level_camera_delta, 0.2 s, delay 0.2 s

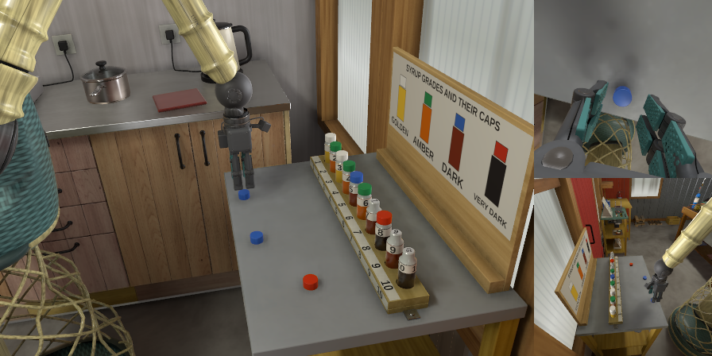R -102 575 1049, -1 100 0, 16 0 -99, 50. Base. Camera 1497, -3 49 87, 100 7 0

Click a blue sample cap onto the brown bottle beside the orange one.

R500528500500500500500 B500500500
